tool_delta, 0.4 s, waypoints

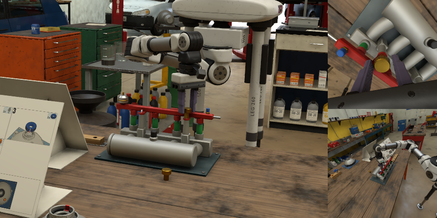R 92 402 1607, 0 100 0, -80 0 -60, 37. Base. Camera 575, 1 24 97, 100 -4 0

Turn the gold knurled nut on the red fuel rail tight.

R500500500500500500463
